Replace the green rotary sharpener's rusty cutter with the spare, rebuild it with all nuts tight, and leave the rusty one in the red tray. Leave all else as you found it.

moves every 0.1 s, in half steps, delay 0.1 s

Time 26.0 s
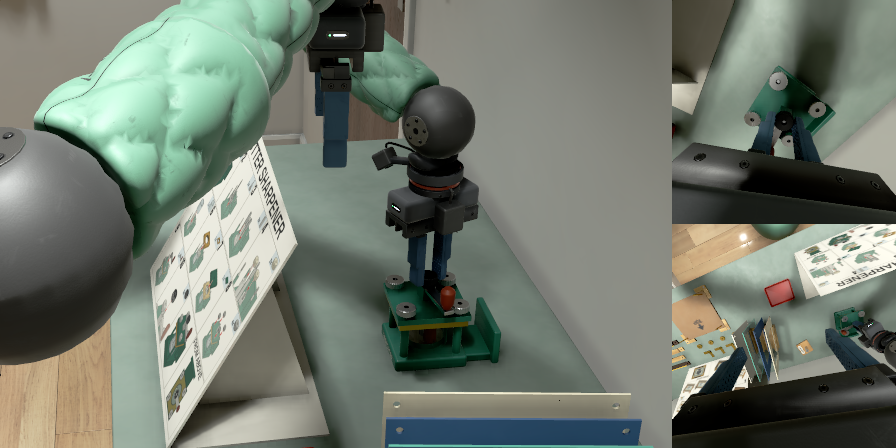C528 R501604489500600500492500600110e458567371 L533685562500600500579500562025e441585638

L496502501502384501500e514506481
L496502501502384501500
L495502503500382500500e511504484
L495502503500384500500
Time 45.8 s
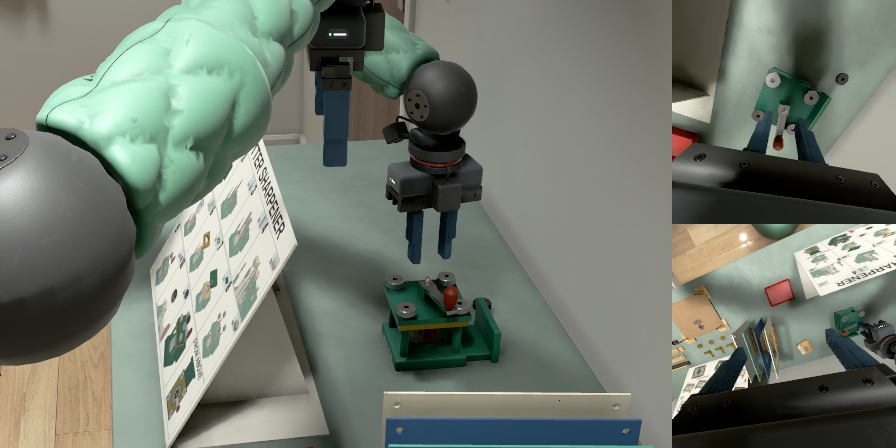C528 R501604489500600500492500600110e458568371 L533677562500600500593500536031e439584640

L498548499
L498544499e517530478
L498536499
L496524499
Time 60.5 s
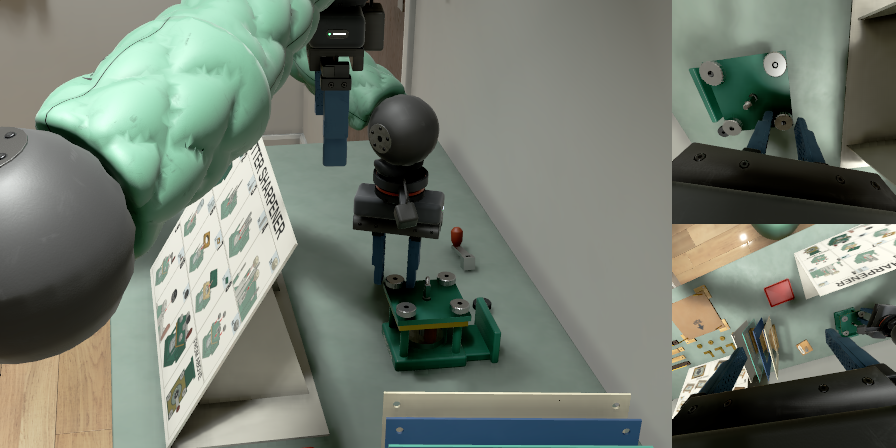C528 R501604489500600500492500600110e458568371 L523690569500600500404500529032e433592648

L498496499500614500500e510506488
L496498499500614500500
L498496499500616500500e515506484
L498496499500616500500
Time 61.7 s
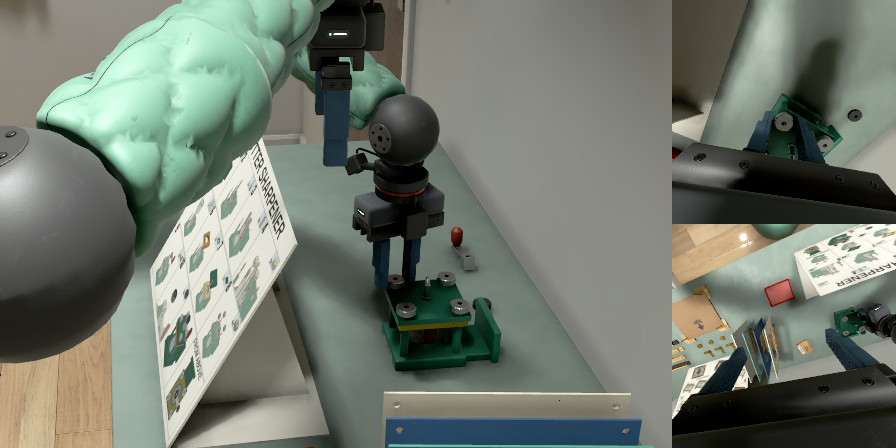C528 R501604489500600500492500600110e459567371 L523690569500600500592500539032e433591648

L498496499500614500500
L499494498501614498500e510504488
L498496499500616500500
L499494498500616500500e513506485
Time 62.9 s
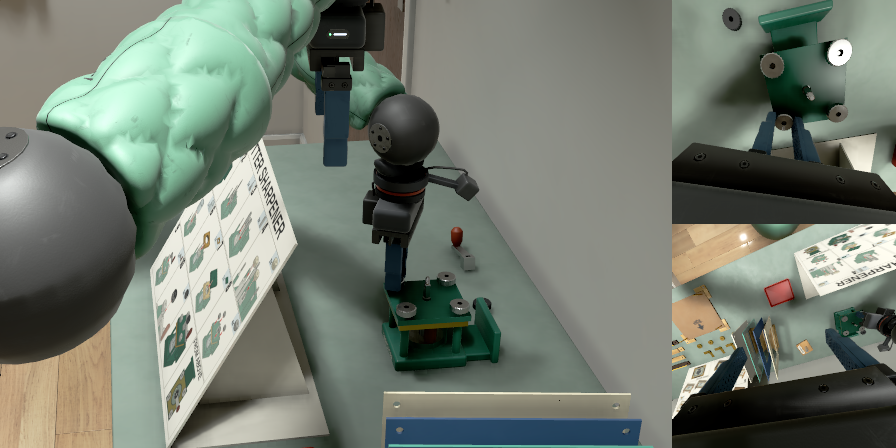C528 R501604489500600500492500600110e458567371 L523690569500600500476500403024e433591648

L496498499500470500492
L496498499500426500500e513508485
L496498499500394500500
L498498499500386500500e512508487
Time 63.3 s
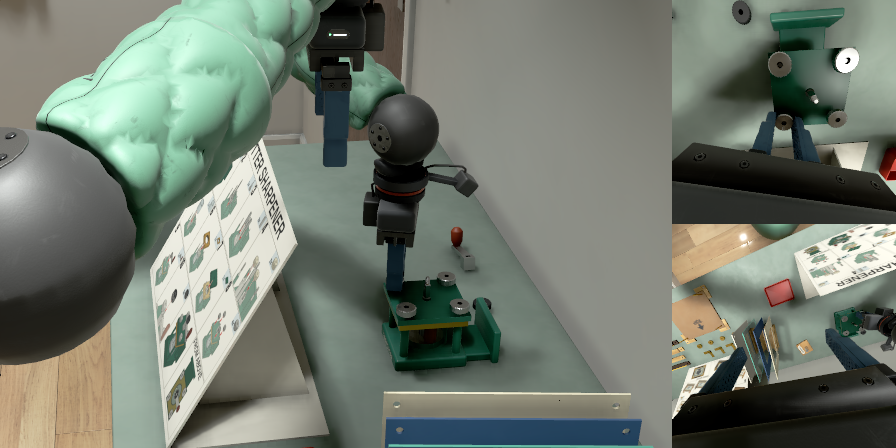C528 R501604489500600500492500600110e458567371 L523690569500600500487500401023e433592648

L498498499500386500500
L498498499502382501500e513510485
L498498499502384501500
L496498499500384500500e513506485
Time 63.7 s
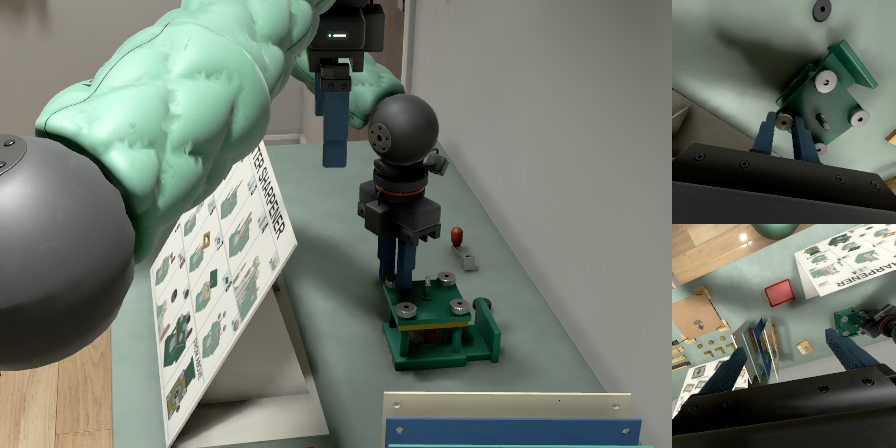C528 R501604489500600500492500600110e458568372 L523690569500600500570500429023e433592648

L498498499501386498500
L498498499500384500500e510508488
L498498499500386500500
L498498499500384500500e510510488
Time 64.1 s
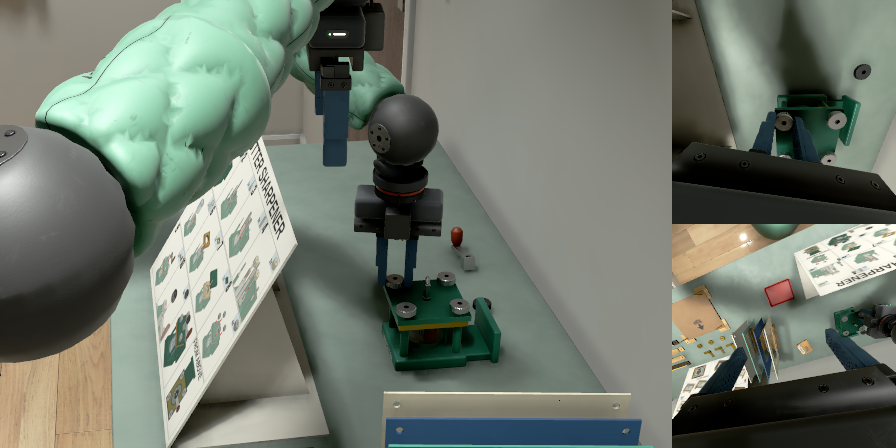C528 R501604489500600500492500600110e458567371 L523690569500600500600500502023e433591648

L498498499500384500500
L498496499500384500500e510508488
L498496499500388500500
L498496499500388500500e510508488
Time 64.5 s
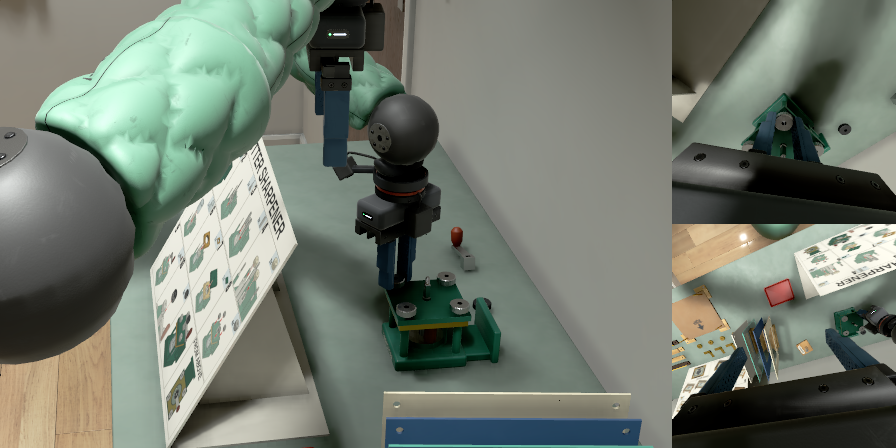C528 R501604489500600500492500600110e459568371 L523690569500600500566500575023e433592648

L498498499501384498500
L498498499501384498500e510506488
L498498499500386500500
L498498499500384500500e510508488
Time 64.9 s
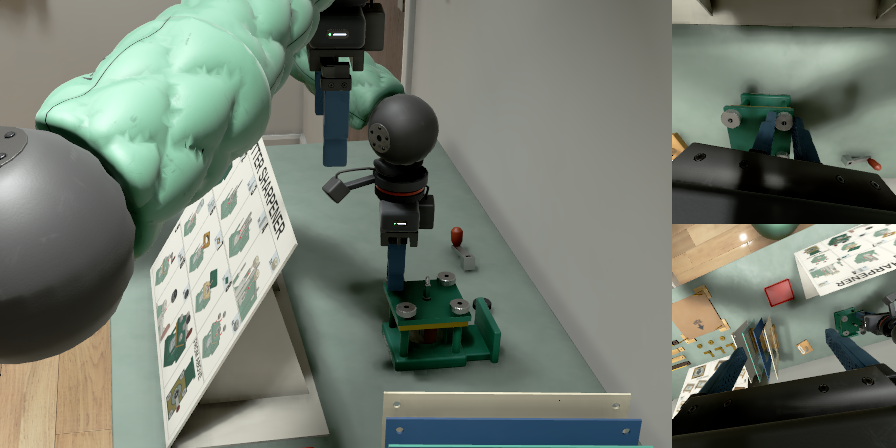C528 R501604489500600500492500600110e458567371 L523690569500600500492500600023e433592648

L498496499500384500500
L498496499500386500500e510508488
L498496499501384498500
L498498499501386498500e510506488
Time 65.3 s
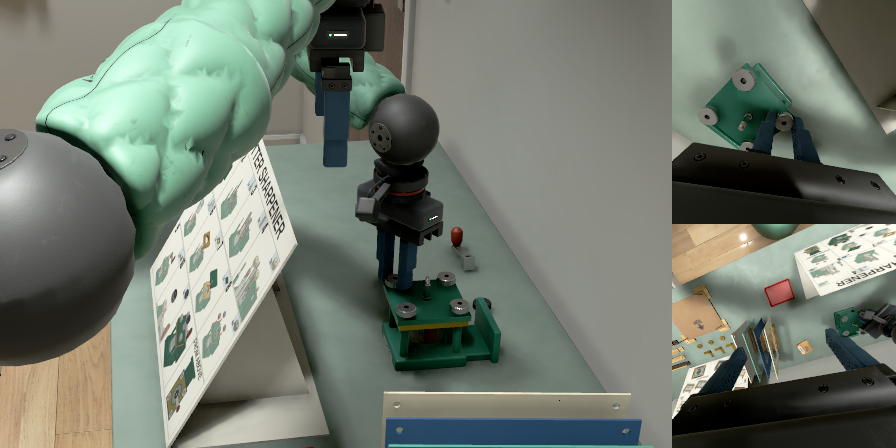C528 R501604489500600500492500600110e458568371 L523690569500600500428500569023e433592648

L498498499500404500510
L498498499500450500508
hold
hold
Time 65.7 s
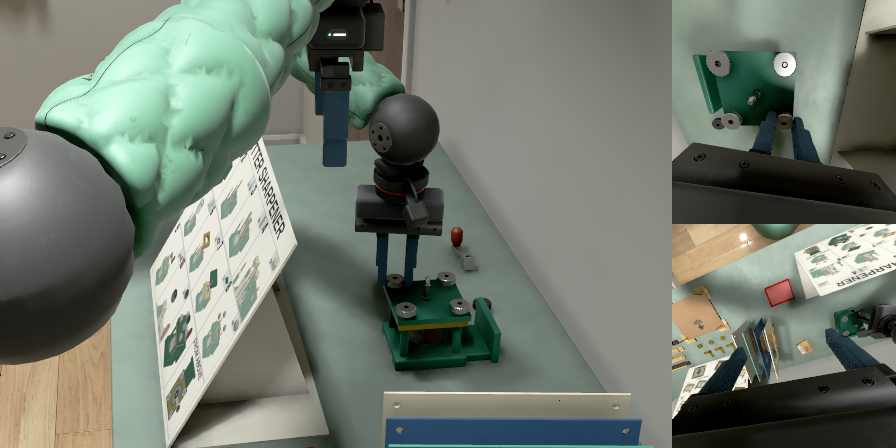C528 R501604489500600500492500600110e458567371 L523690569500600500400500505023e433592648

L496496499500500500500
hold
hold
L499496498
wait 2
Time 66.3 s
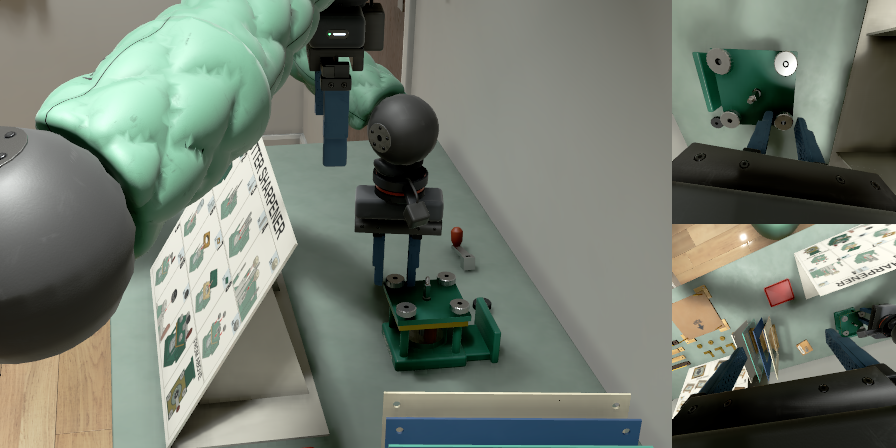C528 R501604489500600500492500600110e458567371 L523690569500600500400500503031e433592648

hold
hold
L498496499500544500500
L498496499500590500500e510506488
L498496499500612500500
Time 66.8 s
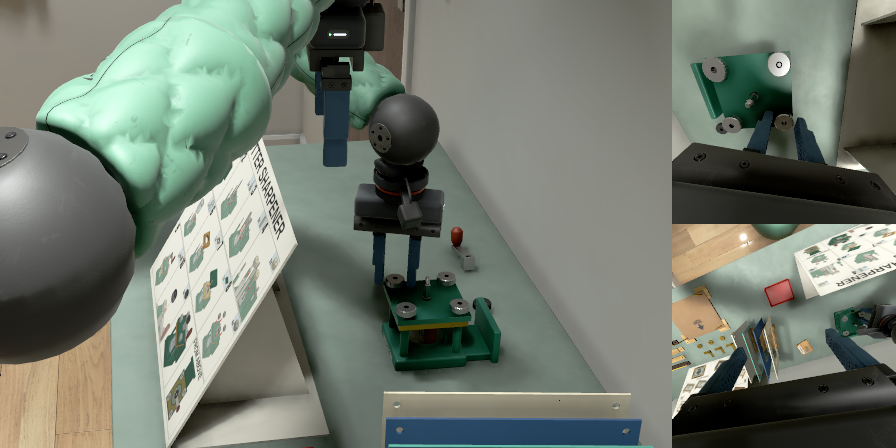C528 R501604489500600500492500600110e458567371 L523690569500600500403500522031e433593648

L499496498500616500500e513506485
L497498497500616500500
L498496499500614500500e510506488
L498498499500616500500
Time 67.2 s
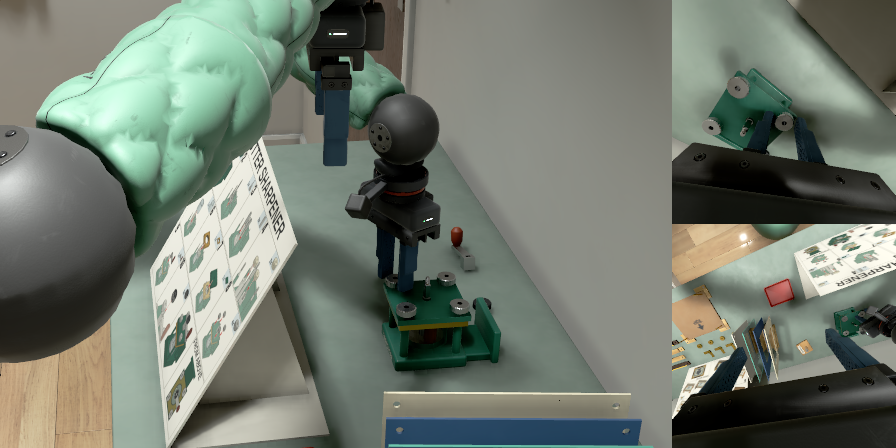C528 R501604489500600500492500600110e458567371 L523690569500600500450500587031e433592648

L498496499500614500500e515504484
L496496499502616501500
L498494499500618500500e510506488
L499496498500616500500
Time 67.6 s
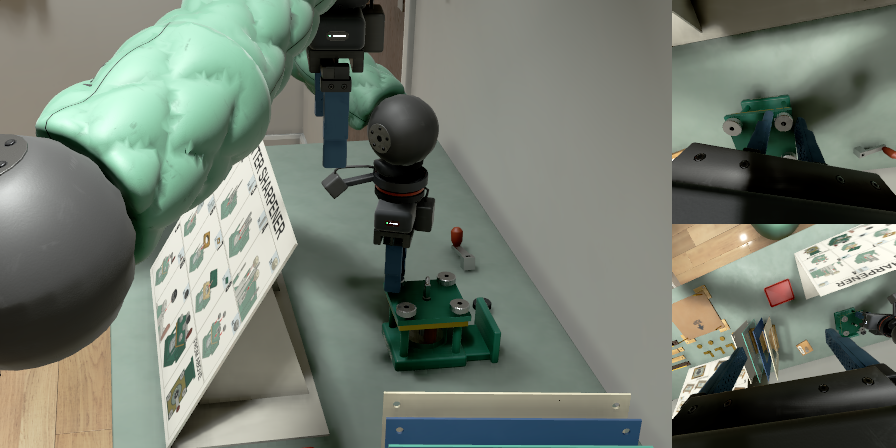C528 R501604489500600500492500600110e458569372 L523690569500600501529500596031e433592648

L498498499500614500500e513508485
L496500499502616501500
L498494499500612500500e510506488
L497498497500614500500
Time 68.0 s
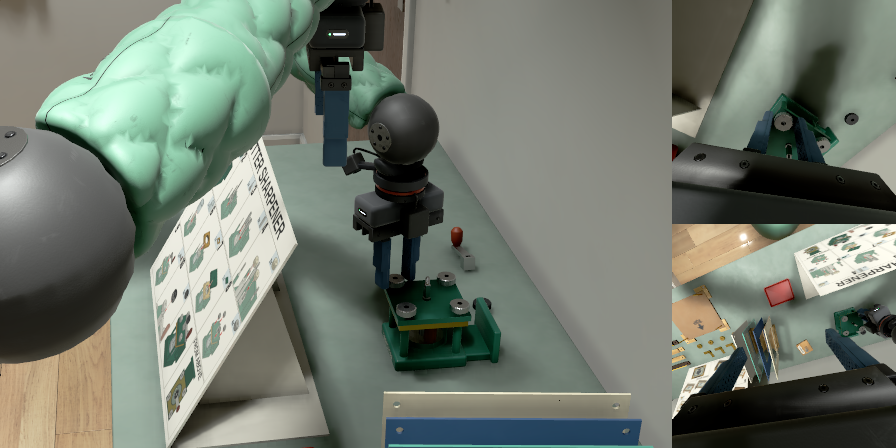C528 R501604489500600500492500600110e458567371 L523690570500600500585500553031e433592648

L499496498500614500500e510506488
L499498498500614500500
L498494499500614500500e510506488
L498496499500612500500
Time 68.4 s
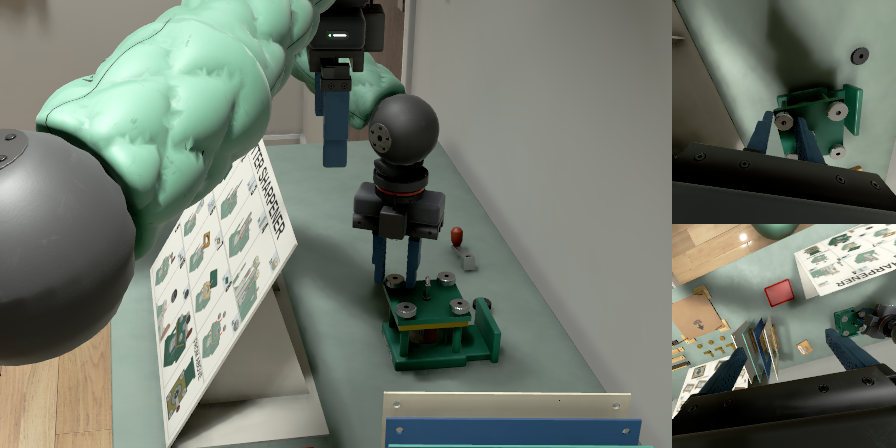C528 R501604489500600500492500600110e458568371 L523690569500600500597500474031e433592648

L498496499500614500500e513506485
L496500499500616500500
L499496498500614500500e510506488
L498496499500614500500
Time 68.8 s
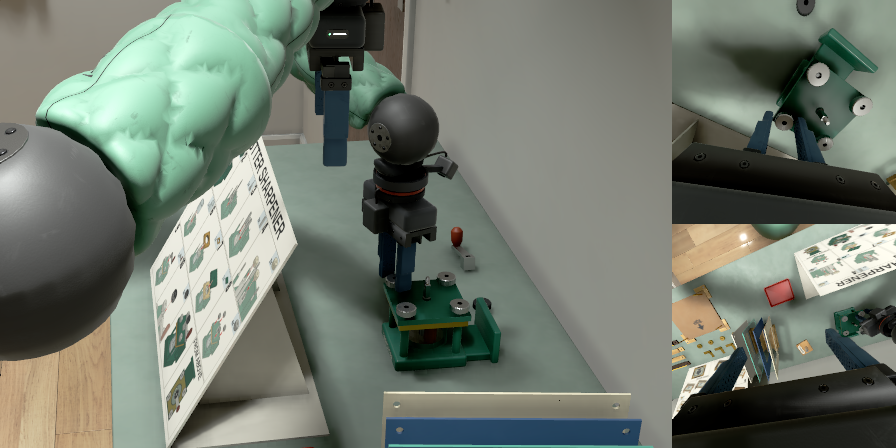C528 R501604489500600500492500600110e459567371 L523690569500600500538500408031e433591648

L499494498500610500487e510506488
L498496499500576500500
L498498499500536500500
L498498499
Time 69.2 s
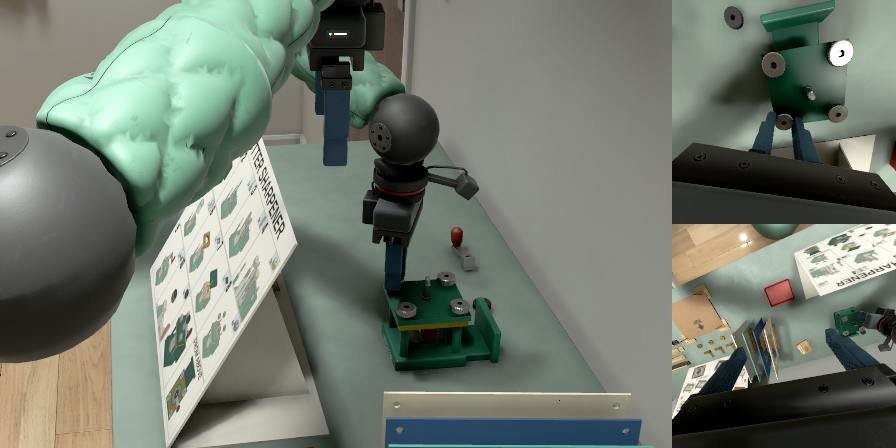C528 R501604489500600500492500600110e458567371 L523690569500600500478500403024e433591648

L498498499501496498500
L498498499501462498492
L498498499500420500500e510508488
L498498499500394500500
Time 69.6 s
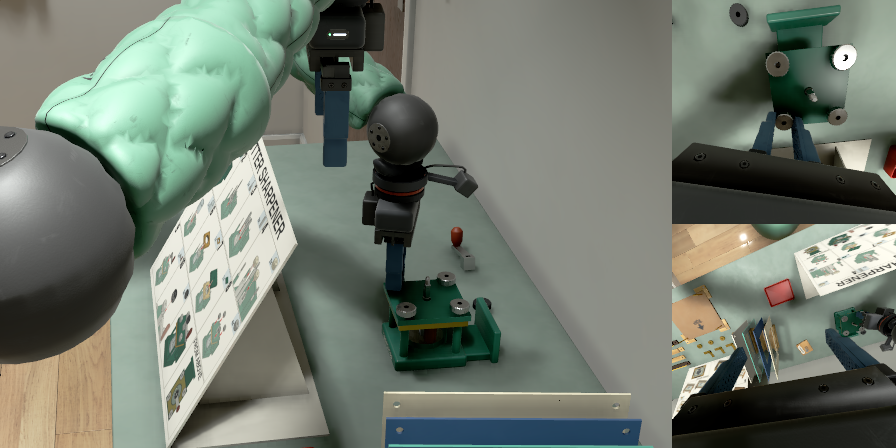C528 R501604489500600500492500600110e458567371 L523690569500600500491500400023e433591648

L498498499500386500500e513508485
L498498499500386500500
L498498499500382500500e510508488
L498498499500384500500
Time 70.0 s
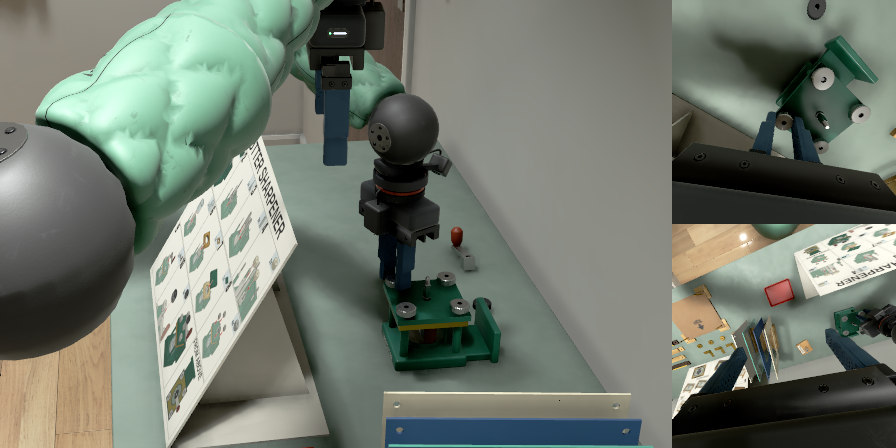C528 R501604489500600500492500600110e459567371 L523690569500600500558500418023e433591648

L498496499500384500500e510508488
L498496499500386500500
L498498499500384500500e513506485
L498498499502384501500
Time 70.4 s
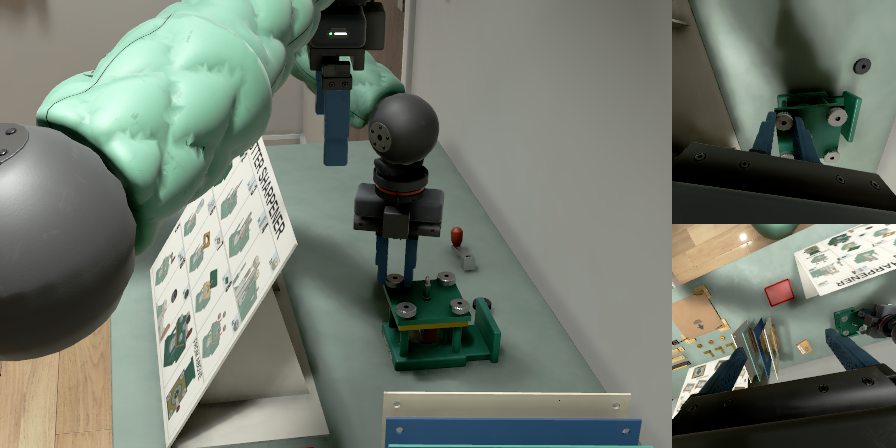C528 R501604489500600500492500600110e459567371 L523690569500600500600500496023e433592648

L498498499502384501500
L498498499501384498500e509510490
L498496499501388498500
L498496499500384500500e510506488
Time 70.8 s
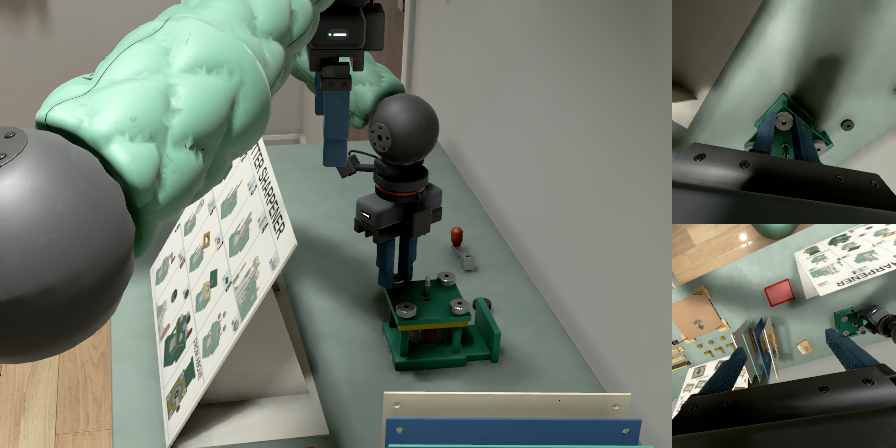C528 R501604489500600500492500600110e459567371 L523690569500600500571500571023e433592648

L496496499500386500500
L496496499501386498500e510508488
L496496499501386498500
L496496499500384500500e510508488
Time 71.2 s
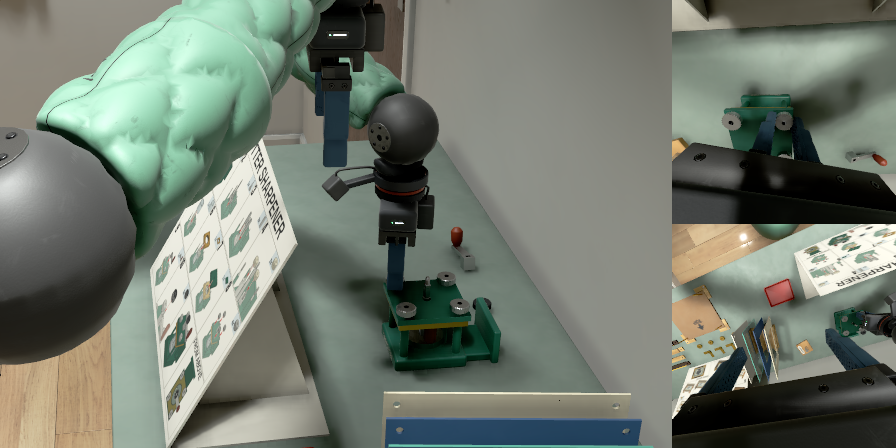C528 R501604489500600500492500600110e458568371 L523690569500600500497500600023e433592648

L496496499500388500500
L496496499500386500500e513508485
L496496499500386500500
L496496499500386500500e510508488
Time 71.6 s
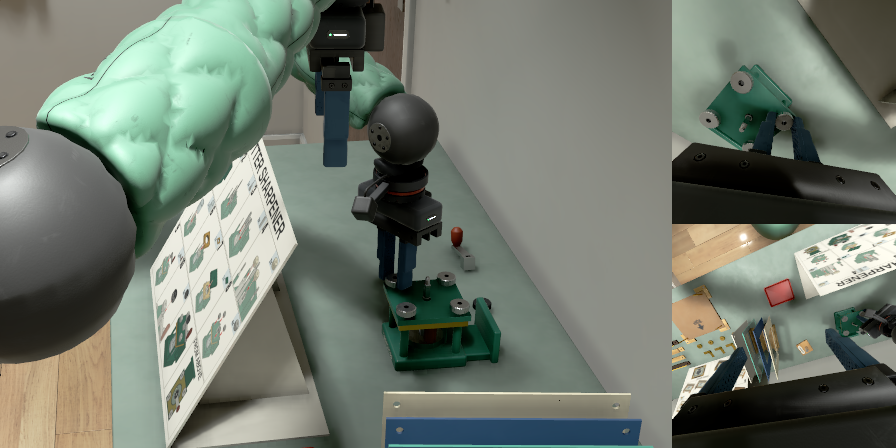C528 R501604489500600500492500600110e458567371 L523690569500600501425500566023e433592648

L496496499500386500510
L496496499500416500508e510508488
L498496499501458498500
L499496498501516498500
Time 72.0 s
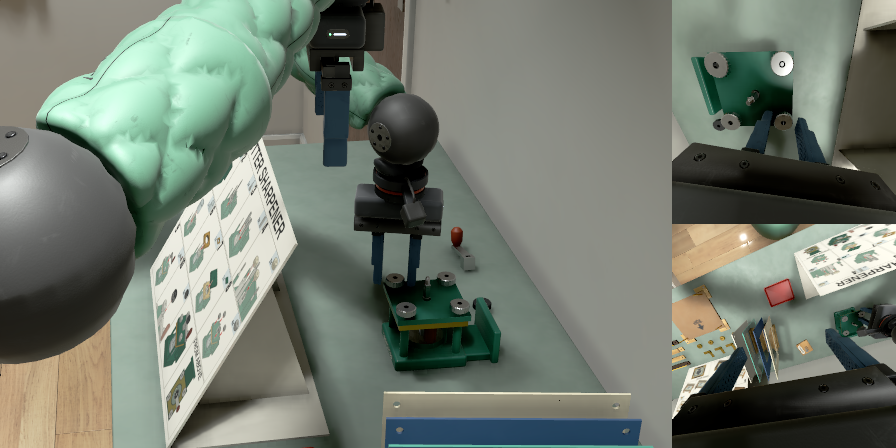C528 R501604489500600500492500600110e458567371 L523690569500600500400499508033e433592648

L499498498500572500500e510510488
L498496499499604502500
L498496499500612500500e510506488
L499496498500614500500
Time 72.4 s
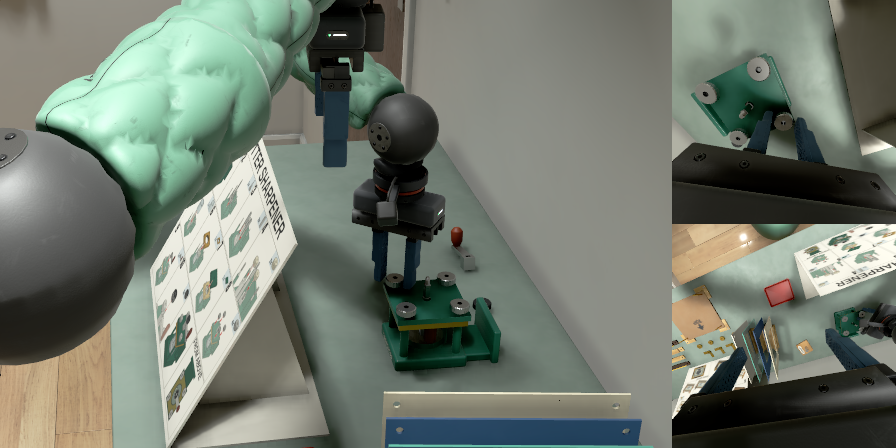C528 R501604489500600500492500600110e458568371 L523690569500600500415500553031e433592648

L499496498500614500500e513504485
L496498499502616501500
L498496499502614501500
L499496498500614500500e510510488
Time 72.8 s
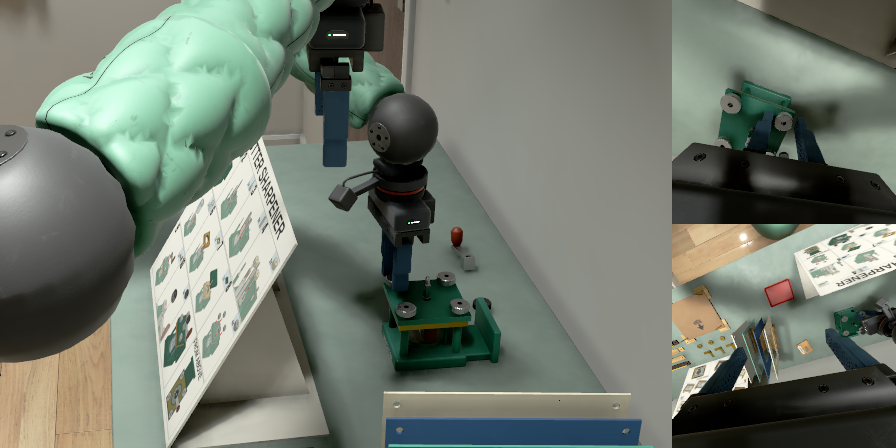C528 R501604489500600500492500600110e459567371 L523690569500600501471500596031e433592648

L498498499500616500500
L498496499500614500500e515504484
L498496499502616501500
L499494498500616500500e515506484
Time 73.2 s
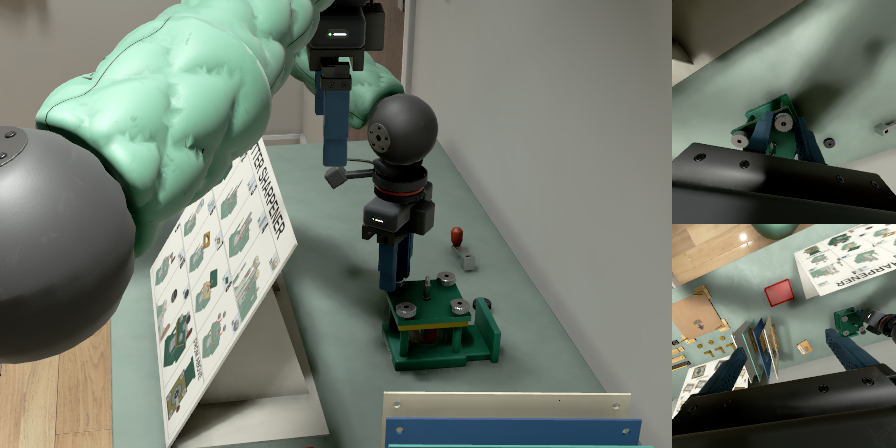C528 R501604489500600500492500600110e458567371 L523690569500600500549500587031e433592648

L496498499499614502500
L498498499500616500500e510510488
L498496499500616500500
L498496499502614501500e513508485
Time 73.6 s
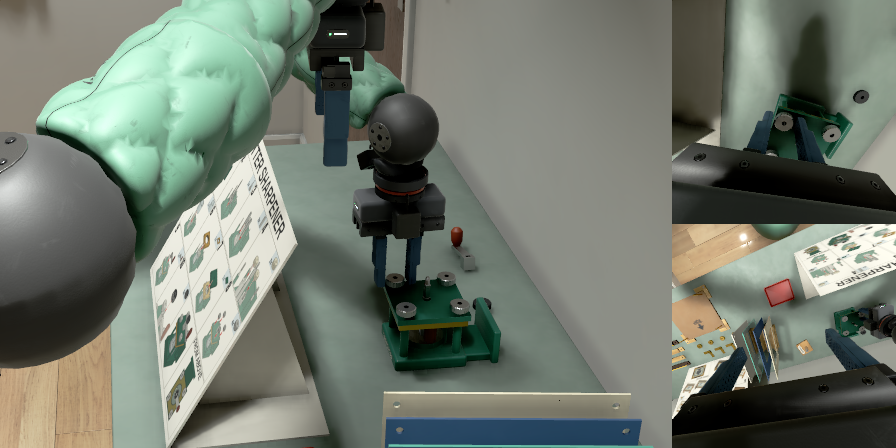C528 R501604489500600500492500600110e458568372 L523690569500600500599500514031e433592648

L496500499502616501500e513508485
L499496498500616500500
L499496498500614500500e510508488
L496498499500614500500
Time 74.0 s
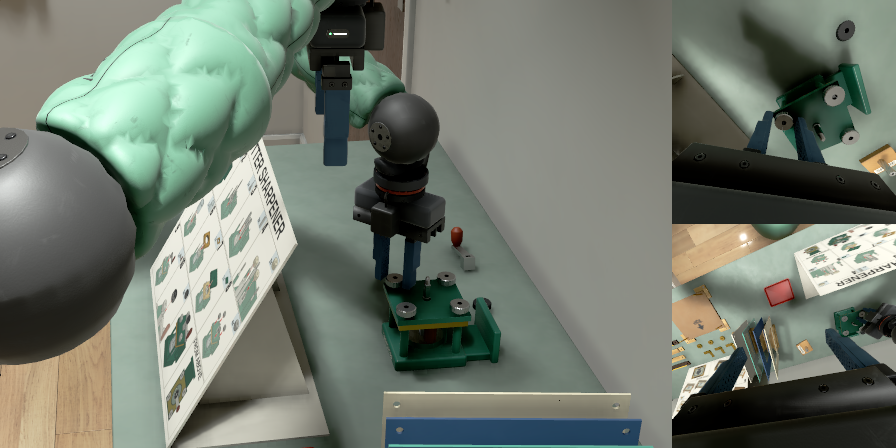C528 R501604489500600500492500600110e458568371 L523690569500600500577500437031e433591648

L498496499500614500500e510506488
L498498499500614500500
L499496498500616500500e513506485
L496498499500594500487
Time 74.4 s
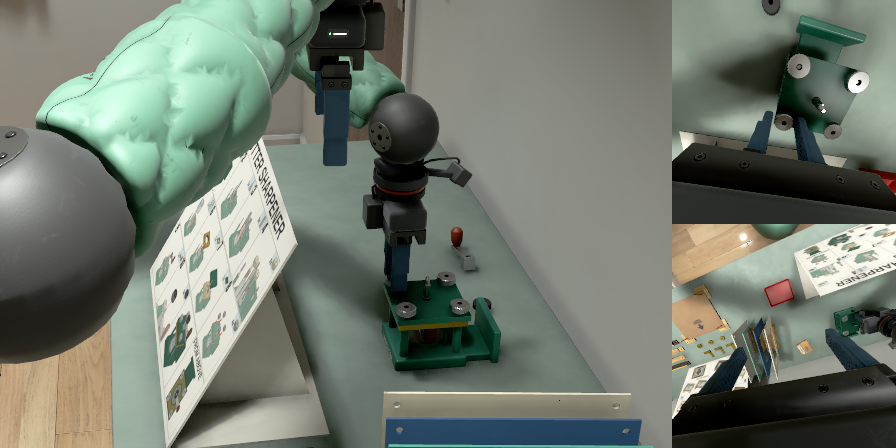C528 R501604489500600500492500600110e458567371 L523690569500600500507500400031e433591648

L498494499500552500500
L498498499500516500500
hold
hold
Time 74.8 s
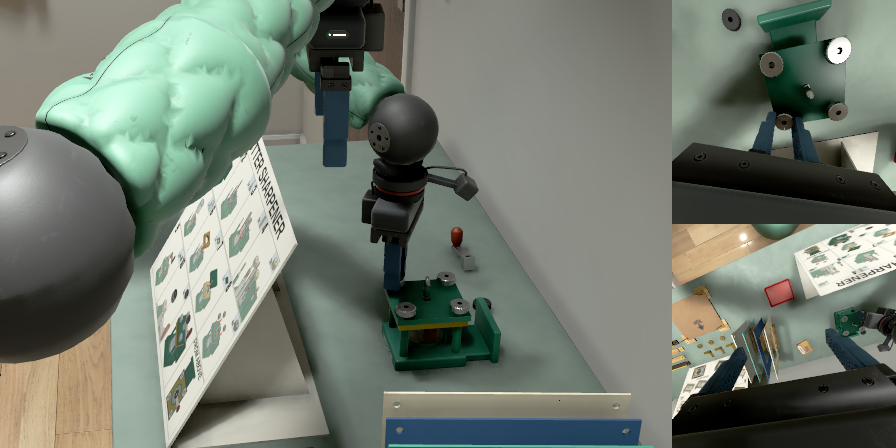C528 R501604489500600500492500600110e458567371 L523690569500600500474500403023e433591648

L499496498500500500492
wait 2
L499496498500454500500e510508488
L499496498501408498500
L499496498501386498500e510506488
L498496499501384498500
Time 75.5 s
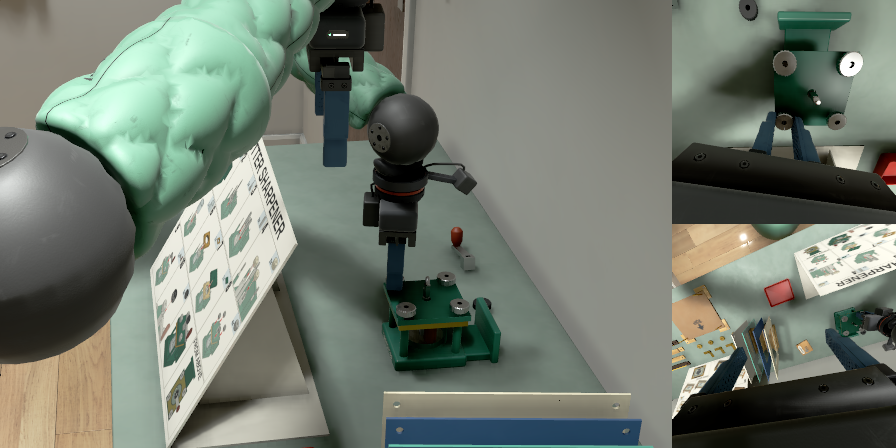C528 R501604489500600500492500600110e459568371 L523690569500600500494500400023e433591648

L498496499500382500500e510508488
L498496499500384500500
L498496499501386498500e510508488
L498496499501384498500
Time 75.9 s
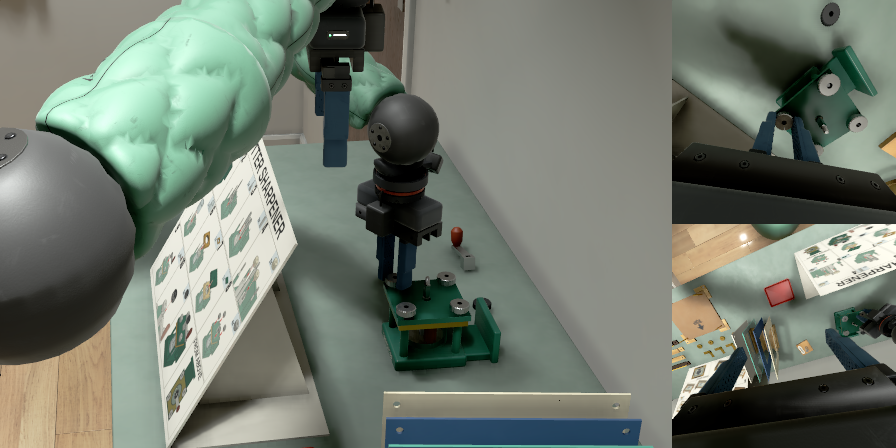C528 R501604489500600500492500600110e458568371 L523690569500600500576501435023e433592648

Re505506510 L498496499500384500500e512506487
L498496499500386500500
L498496499500386500500e510508488
L498496499500384500500
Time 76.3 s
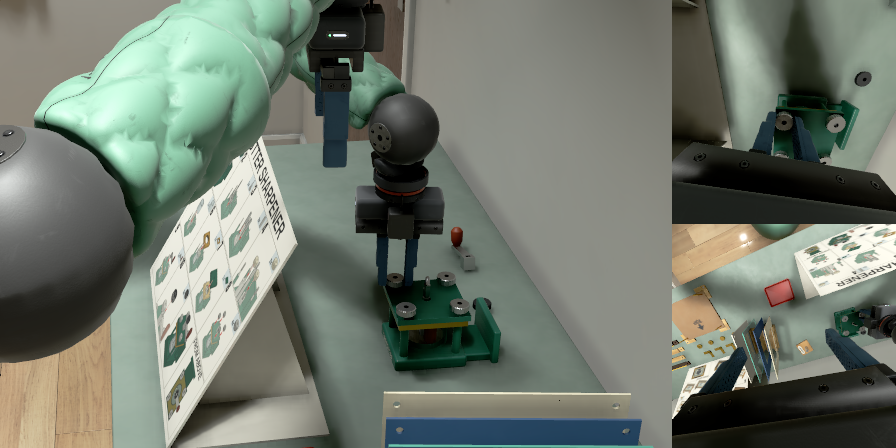C528 R501604489500600500492500600110e458567371 L523690569500600500599500511023e433591648

L498496501501384498500e510508488
L496496501501386498500
Re506508508 L496496499500386500500e512506487
L496496499500386500500
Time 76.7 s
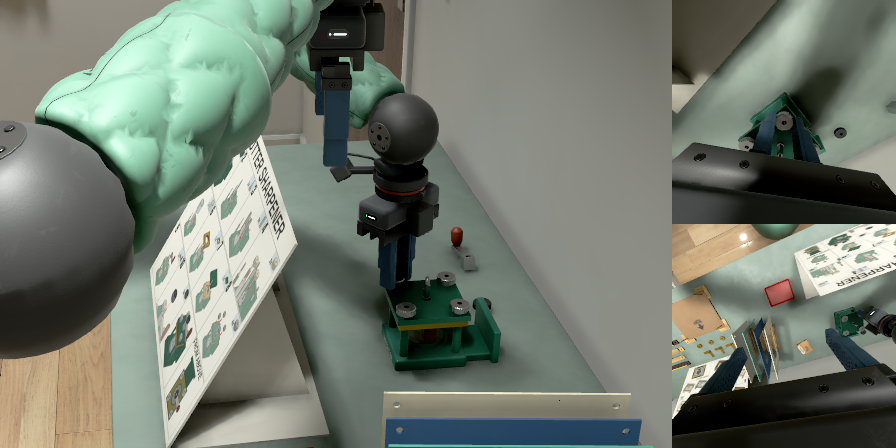C528 R501604489500600500492500600110e458566371 L524690569500600500559500581023e433592648

L496496499500384500500e513508485
Re508516509 L496496499500382500500
L496496499500382500500e513508485
L496496499500384500500
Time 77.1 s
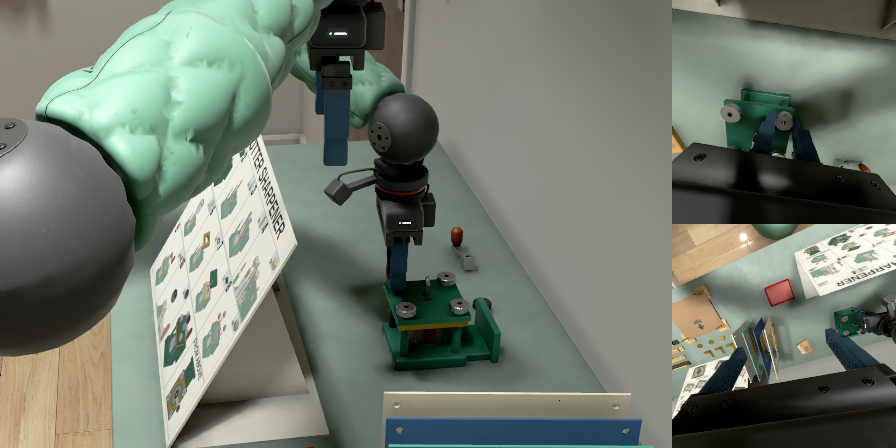C528 R501604489500600500492500600110e458567371 L524690569500600500482500598023e433591648

L496496499500384500500e510508488
L496496499500388500500
L497496497500386500500e510508488
L497496497500382500500
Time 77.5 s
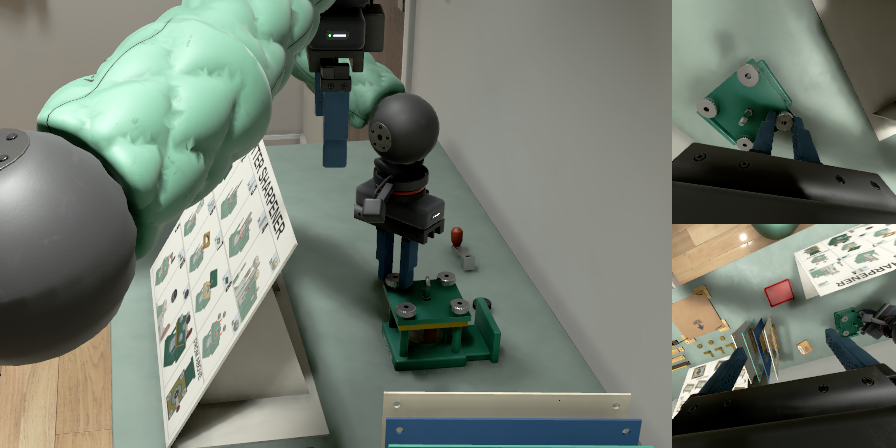C528 R501604489500600500492500600110e459568371 L524690570500600501422500562023e433592648

L497496497500388500500e510508488
L497494497501424498500
L499492498501464498500
L499492498
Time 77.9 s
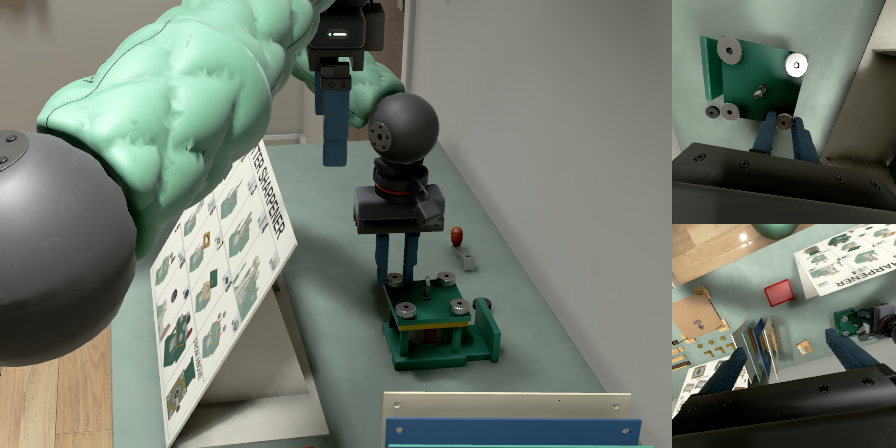C528 R501604489500600500492500600110e458568372 L523690569500600501401500484023e433592648

hold
hold
L496480499
L498466499500504500500
